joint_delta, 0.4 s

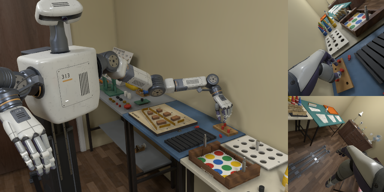R joints 35 80 -6 126 -103 89 -143, 445 -368 369, 0 0 -100, 100 0 0, 96, tips 15 -12 123, 21 106 124, 4 106 125, -13 107 122, -28 104 102. L joints 15 54 26 46 74 -78 -73, 443 698 72, 5 -2 -100, -93 36 -5, 11, tips 15 -28 124, 15 -65 126, 6 -43 75, -10 -40 66, -21 -39 60. Torso joints 728. Base. Camera 1075 -665 751, -62 71 -34, 76 65 -5

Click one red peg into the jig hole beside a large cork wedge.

R499501501500501499500500 L520494487474493513487501t500500500i500499500m500500499r500500500l501500500 B500500500
